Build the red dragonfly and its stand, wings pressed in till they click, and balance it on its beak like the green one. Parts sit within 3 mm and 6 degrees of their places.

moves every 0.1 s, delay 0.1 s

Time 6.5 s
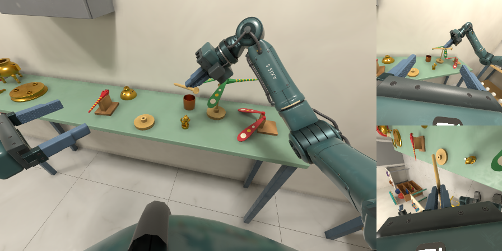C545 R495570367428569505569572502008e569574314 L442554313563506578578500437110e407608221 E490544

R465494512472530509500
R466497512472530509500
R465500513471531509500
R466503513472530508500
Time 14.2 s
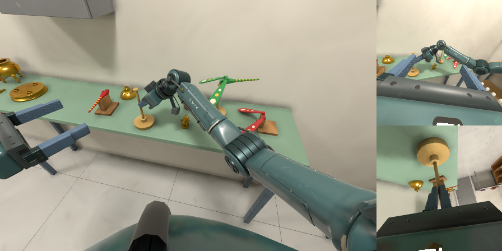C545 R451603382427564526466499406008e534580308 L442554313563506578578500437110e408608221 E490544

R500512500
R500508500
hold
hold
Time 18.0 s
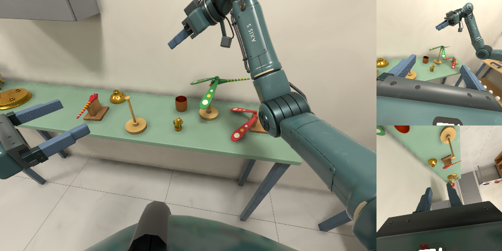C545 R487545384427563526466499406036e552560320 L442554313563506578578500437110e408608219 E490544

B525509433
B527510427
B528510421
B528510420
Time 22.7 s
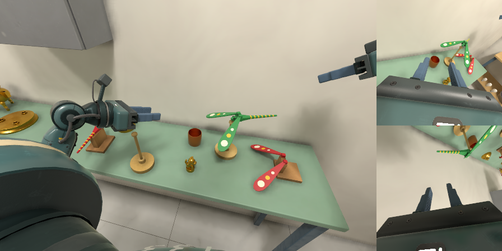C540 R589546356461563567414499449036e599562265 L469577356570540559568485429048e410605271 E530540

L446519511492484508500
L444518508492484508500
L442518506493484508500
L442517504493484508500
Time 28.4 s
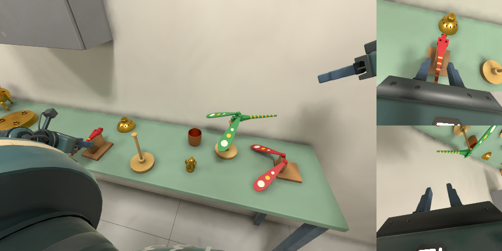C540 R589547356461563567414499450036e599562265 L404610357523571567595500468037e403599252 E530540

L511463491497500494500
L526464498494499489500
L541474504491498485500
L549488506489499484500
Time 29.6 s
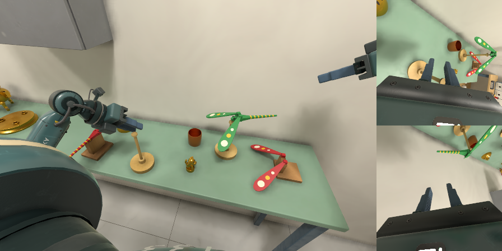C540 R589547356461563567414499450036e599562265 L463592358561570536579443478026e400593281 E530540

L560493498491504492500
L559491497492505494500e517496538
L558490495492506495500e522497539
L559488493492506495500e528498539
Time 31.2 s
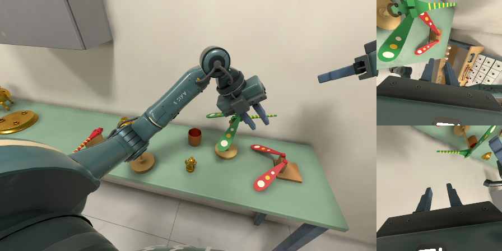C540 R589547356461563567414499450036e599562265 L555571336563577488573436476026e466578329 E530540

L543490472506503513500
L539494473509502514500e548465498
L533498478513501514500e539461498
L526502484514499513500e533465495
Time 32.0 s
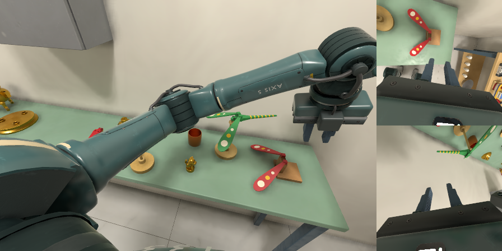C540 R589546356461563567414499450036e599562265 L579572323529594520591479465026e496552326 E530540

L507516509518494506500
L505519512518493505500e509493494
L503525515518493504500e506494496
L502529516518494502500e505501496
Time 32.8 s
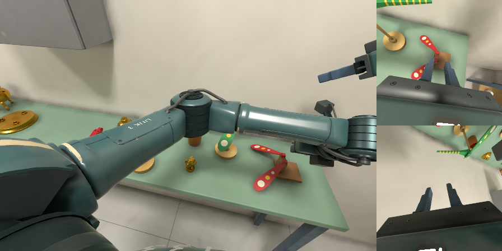C540 R589546356461563567414499450036e599562265 L582594333515579559597500476026e502552322 E530540

L500512501
hold
hold
hold
L501505507
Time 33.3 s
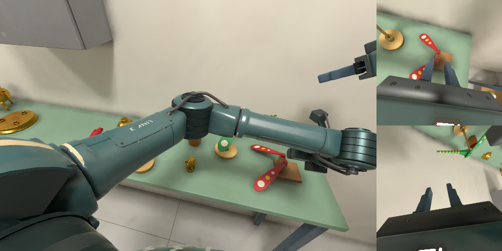C540 R589547356461563567414499450036e599562265 L582598333514579560597500476026e502553322 E530540

L503510515
L504515522
L504517524501499500500
L503516522
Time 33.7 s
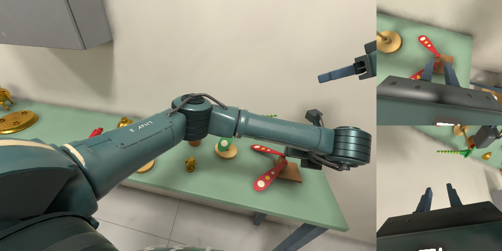C540 R589547356461563567414499450036e599562265 L583602340514579560597500477026e502555322 E530540

L503514517
L503512511
L502512506
L500510503
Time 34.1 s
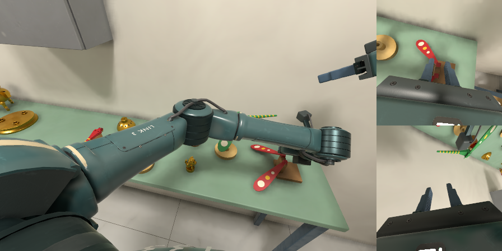C540 R589547356461563567414499450036e599562265 L584608346514579560597500477026e502558320 E530540

L500508501
hold
L500502500
hold
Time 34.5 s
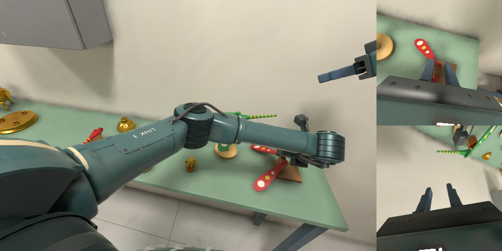C540 R589547356461563567414499450036e599562265 L584611346514579560597500477026e502559320 E530540

L500500500500500500474
hold
hold
hold
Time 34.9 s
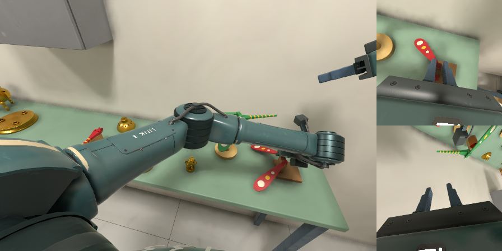C540 R589547356461563567414499450036e599562265 L584611346514579560597500477012e502559320 E530540

hold
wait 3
L500491500
L499481498
L498470494499500499500
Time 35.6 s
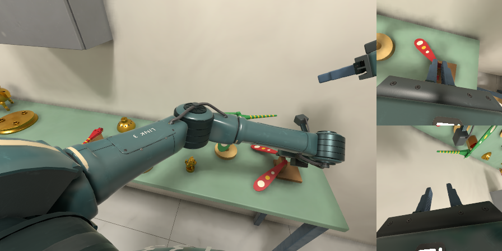C540 R589547356461563567414499450036e599562265 L584608346514578560597500477011e502557321 E530540

L498464488499501498500
L495457483498502497500
L491453480498503497500
L486451478498505497500
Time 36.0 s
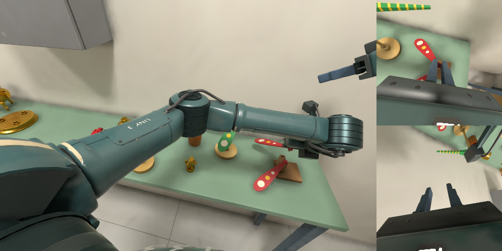C540 R589547356461563567414499449036e599562265 L582593341518579558597496475011e498550325 E530540

L483452478499507497500
L478454478499509496500
L474456479499510497500
L469459482500512498500
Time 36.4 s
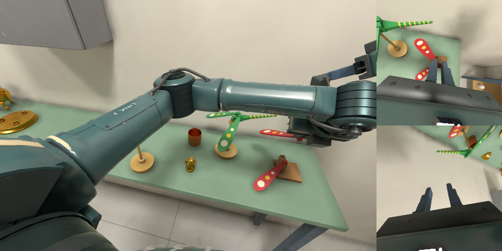C540 R589547356461563567414499449036e599562265 L574573331529579555593491465011e489542331 E530540

L464462486501514498500
L459467491501516498500
L456472497502518499500
L454478504503519499500
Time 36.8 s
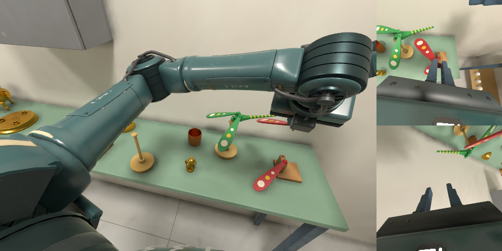C540 R589546356461563567414499449036e599562265 L561559326540577550585489449011e477538336 E530540

L453484510503519500500
L452491516503519500500
L451495520504519500500
L451499523504518500500
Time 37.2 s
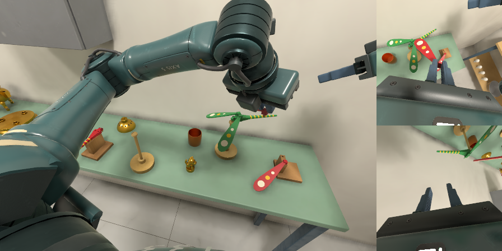C540 R589547356461563567414499449036e599562265 L539552330555574539565492425011e442541339 E530540

L451501525504517500500
L452504526504517500500
L452507526503516500500
L452509527503515500500
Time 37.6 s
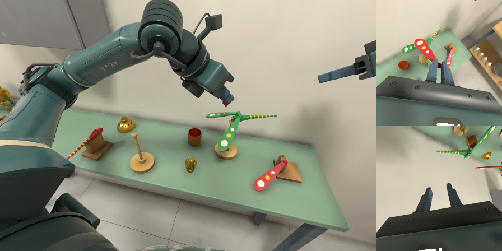C540 R589547356461563567414499449036e599562265 L519552340564571529544496410011e413545327 E530540

L452510526503514500500
L451512524502514500500
L450513522502513501500
L451514520502513501500
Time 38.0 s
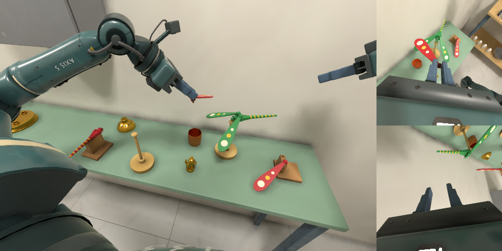C540 R589546356461563567414499449036e599562265 L499557350569570517525499403011e394543311 E530540

L450516519501513501500
L450518517501512502500
L449518514501512502500
L449519511500512502500
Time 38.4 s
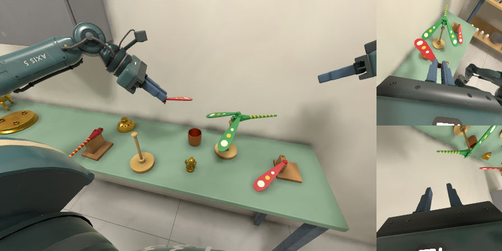C540 R589546356461563567414499449036e599562265 L478563358570571507509501400011e387539301 E530540

L447520511499512503500
L448521509499511503500
L448521507499510503500
L448522505499510503500
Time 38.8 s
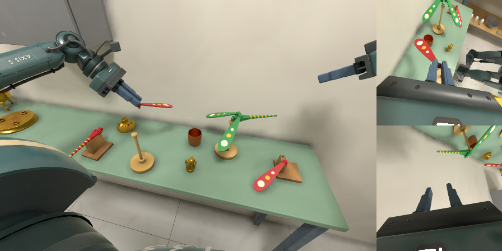C540 R589547356461563567414499450036e599562265 L459570362569573496494500400011e386537298 E530540

L447522505500510503500
L448523505500509503500
L449523505500509503500
L450525506500509503500
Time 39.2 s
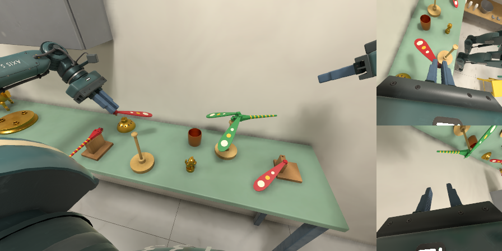C540 R589546356461563567414499450036e599562265 L434580364564575485479499402011e386537299 E530540

L452526507500508503500
L459526507501507503500
L468525508502505503500
L479522507502503502500
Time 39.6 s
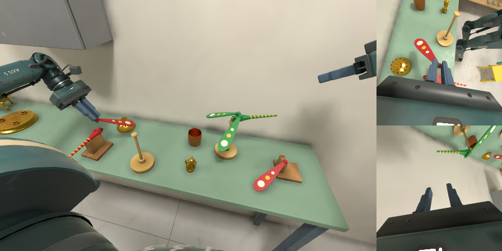C540 R589547356461563567414499450036e599562265 L417589366561577480470499405011e388541303 E530540

L487517505
L494509503501501501500
hold
L501500500
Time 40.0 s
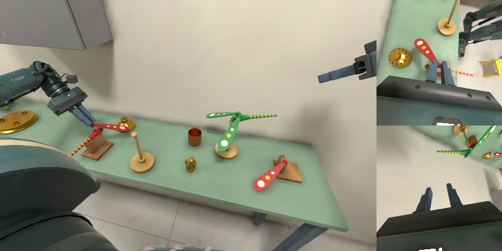C540 R589547356461563567414499450036e599562265 L410597369558579480467500406011e391544306 E530540

hold
L500500500
L500501501
L503506504
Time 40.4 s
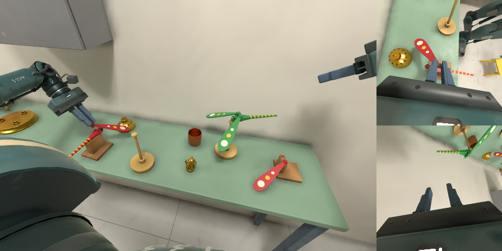C540 R589547356461563567414499450036e599562265 L410597369558579480467500406011e391544306 E530540

L506511506499499499500
L506513506
L503511503
L501506501
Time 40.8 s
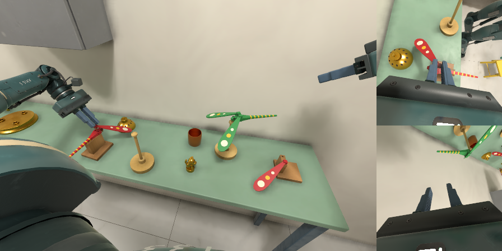C540 R589547356461563567414499450036e599562265 L412601371559578479468500405011e393547309 E530540

hold
hold
L500502500
L499503500
L499504500
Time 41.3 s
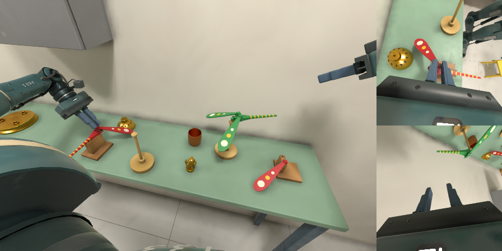C540 R589547356461563567414499450036e599562265 L412602371559578480468500405011e393547309 E530540

L500504500
L500505500
L500505500
hold
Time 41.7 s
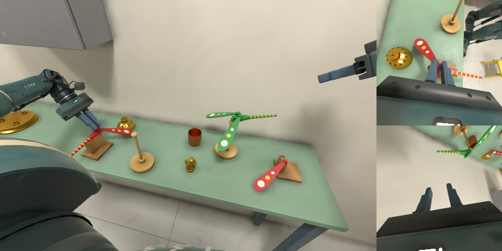C540 R589547356461563567414499450036e599562265 L412604371559578480468500405011e393548310 E530540

hold
L500504500
L499507500
L499510500
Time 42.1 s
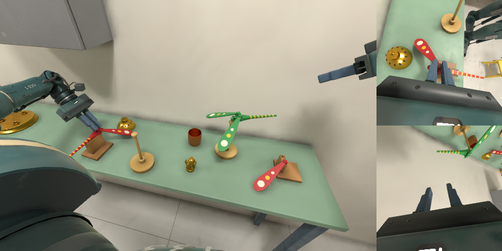C540 R589546356461563567414499450036e599562265 L412605371560577480468500405011e393548310 E530540

L499512500
L498514500
L498516500
L498516500
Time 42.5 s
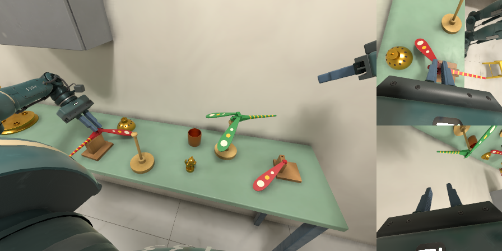C540 R589547356461563567414499450036e598562266 L412606372561577481468501405011e394549311 E530540

hold
L499515499499501503500
L499513499
L500508499
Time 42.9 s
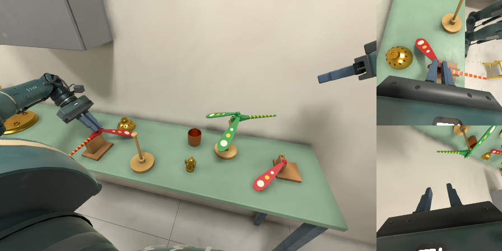C540 R589547356461563567414499450036e598562266 L412606372561577481468502405011e394550311 E530540

L501501499
L501497499
L501494499
L501493499
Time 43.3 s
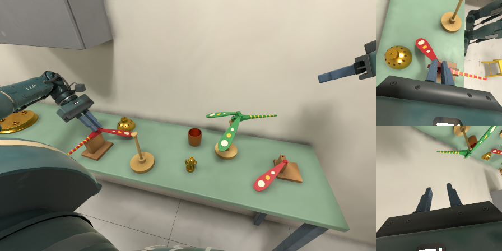C540 R589546356461563567414499450036e599562265 L412605371559578479467500405011e393548310 E530540

hold
hold
hold
L500504500501500503500
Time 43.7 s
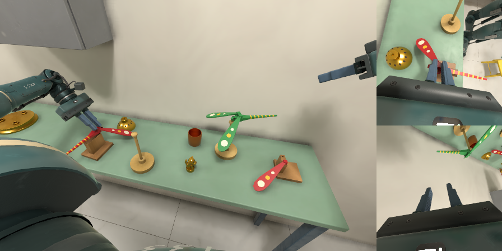C540 R589546356461563567414499450036e599562265 L412604371559578479467500405011e393548309 E530540

L501507500503500506500
L501507500504500510500
L502505499504500512500
L501503499504500512500
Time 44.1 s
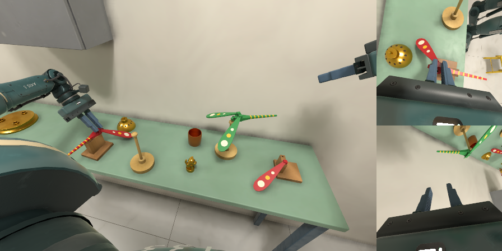C540 R589546356461563567414499450036e599562265 L413606371549586483467500405011e390545306 E530540

L501503500504500511500
L501503500503500509500
L501503500502500506515
L501503500501500503500
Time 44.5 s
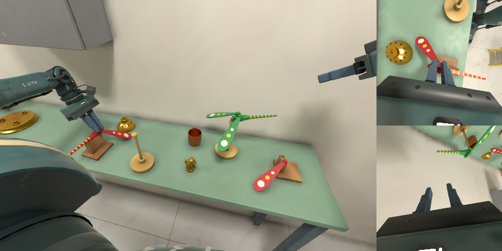C540 R589546356461563567414499450036e599562265 L413606370537592487467500405014e389542304 E530540

L500502500
hold
hold
hold
L498490501
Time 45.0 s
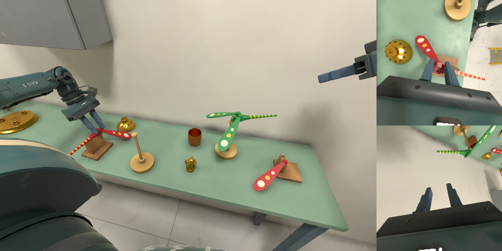C540 R589546356461563567414499450036e599562265 L414607370536592487467500405026e389542304 E530540

L497478502
L498467501500499501500
L501463500500498500500
L509456498500497499500
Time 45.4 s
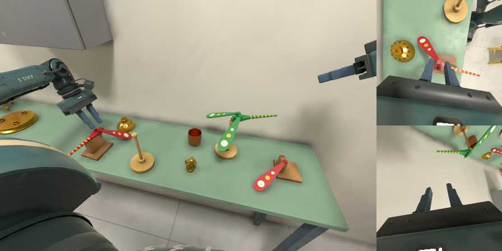C540 R589546356461563567414499450036e599562265 L413599371536592488468500405026e388541303 E530540

L517452496500495499500
L526453493501493499500
L533455491501491498500
L539461490501489498500
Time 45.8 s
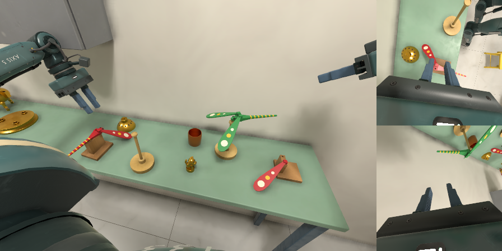C540 R589546356461563567414499450036e599562265 L421577368538592492476501403026e386537300 E530540

L543466489501488498500
L547470488501487497500
L549474487501486497500
L551478486501485497500
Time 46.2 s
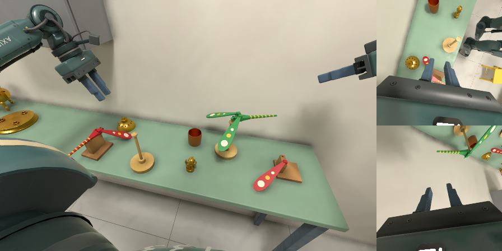C540 R589547356461563567414499450036e599562265 L436565364541591499491503400026e386536299 E530540

L552480486501485497500
L552483486501485497500
L553486486501485497500
L554488486501485497500
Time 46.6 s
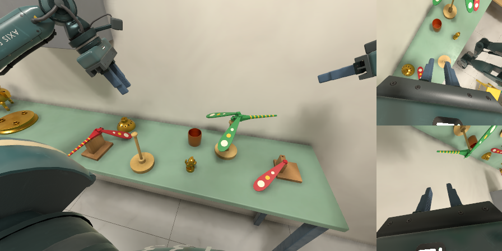C540 R589546356461563567414499450036e599562265 L458556358543590510512505401026e388539303 E530540

L554490485502485496500e523512530
L554493485502484496500e530509532
L554494485501484497500e536508535
L554496485501484497500
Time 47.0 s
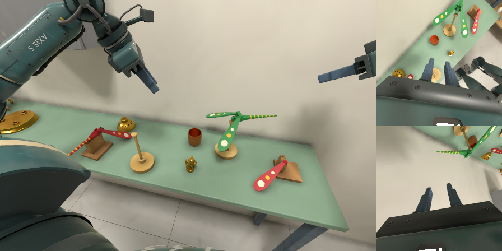C540 R589546356461563567414499450036e599562265 L483552352543587523536506407026e402545320 E530540

L554498485501485497500
L553500485501485497500
L553502485501485497500
L553504484501484497500e556490522
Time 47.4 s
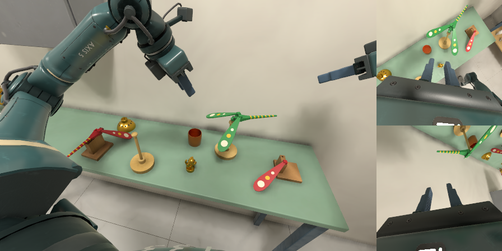C540 R589547356461563567414499450036e599562265 L505551346540586533556506417026e424546333 E530540

L553506484501484497500e554484517
L552507485502485497500e553479511
L552510485502485497500e554478507
L552512485502485497500e557478502
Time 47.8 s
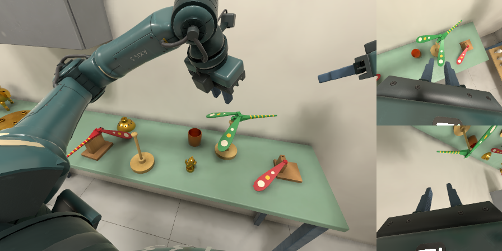C540 R589546356461563567414499450036e599562265 L527554340534583543573506432026e447538339 E530540

L551514485501485497500e556482498
L549517486501486497500e555483493
L548520486501486497500
L546523486501487497500
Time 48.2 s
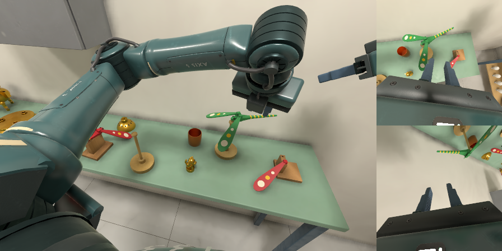C540 R589546356461563567414499450036e599562265 L546559334528582551585504447026e465532338 E530540

L546528487501487497500
L543532488501488497500
L540536489501488498500
L534541491501490498500
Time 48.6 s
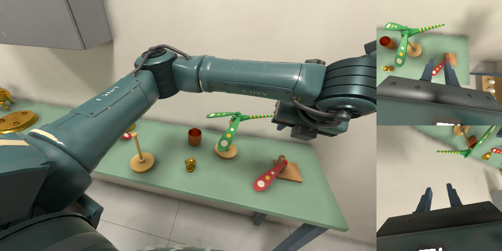C540 R589547356461563567414499450036e599562265 L567572329519580557594502466026e492537329 E530540

L528545493500492498500
L518544496500495499500
L512540498500497499500
L507531499
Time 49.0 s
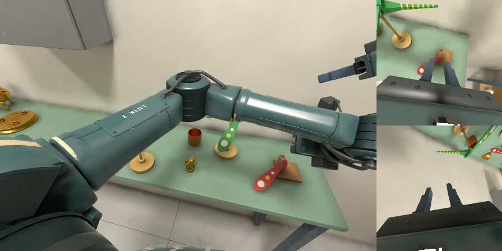C540 R589547356461563567414499450036e599562265 L578590326514579560597501477026e502546323 E530540

L503521500
L501512500
L500504500
hold
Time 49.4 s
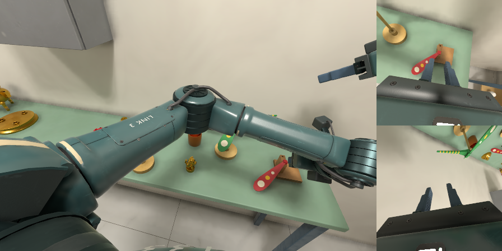C540 R589547356461563567414499450036e599562265 L579598326514579560597500477026e503550322 E530540

hold
L501505508500499500500
L503510516
L505515522
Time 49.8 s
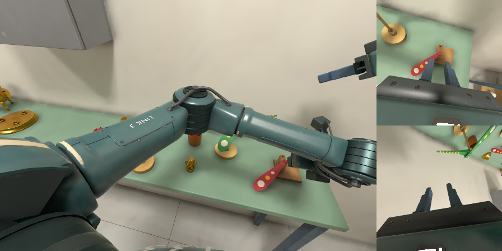C540 R589547356461563567414499450036e599562265 L580600329514579560598500478026e502550322 E530540

L505516524
L504515521
L503513518
L503512511
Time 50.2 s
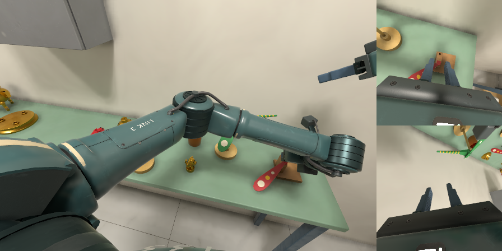C540 R589547356461563567414499450036e599562265 L582605337513579560598500478026e502553322 E530540

L502512506
L501510502
L500508501
hold
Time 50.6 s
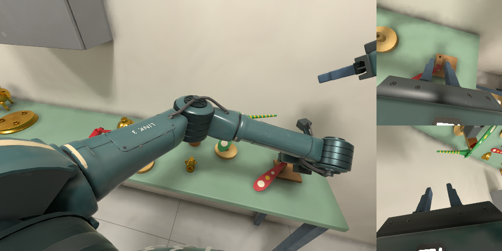C540 R589547356461563567414499450036e599562265 L582610340514579560598500478026e502555321 E530540

L500502500
hold
L500500500500500500474
hold
hold
